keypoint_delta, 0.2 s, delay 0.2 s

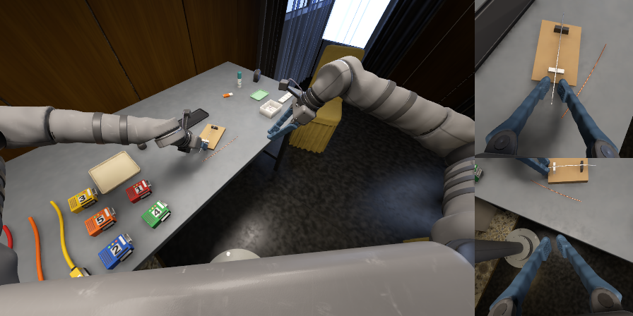R 129 411 420, -49 87 9, 17 0 98, 12. L -159 530 469, 18 83 53, 94 0 -33, 16. Camera 1418, 0 80 60, 100 0 0

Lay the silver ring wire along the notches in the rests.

L499478497505500498494500502
